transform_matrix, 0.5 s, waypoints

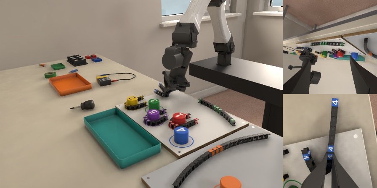R 437 -261 18, 17 -27 -95, -91 32 -26, 10. L 265 148 107, 53 -61 -59, 60 76 -25, 75. Camera 982 476 392, -46 -80 -39, -85 52 -6
right matrix: -0.371 -0.912 0.174 0.437 -0.910 0.319 -0.266 -0.261 0.187 -0.256 -0.948 0.018; gripper: 0.010
left matrix: -0.603 0.597 0.530 0.265 0.219 0.762 -0.609 0.148 -0.767 -0.251 -0.591 0.107; gripper: 0.075

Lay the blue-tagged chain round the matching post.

right matrix: -0.654 -0.739 0.159 0.441 -0.755 0.624 -0.203 -0.233 0.051 -0.253 -0.966 0.061; gripper: 0.007
left matrix: -0.603 0.597 0.529 0.265 0.220 0.762 -0.609 0.148 -0.767 -0.251 -0.590 0.107
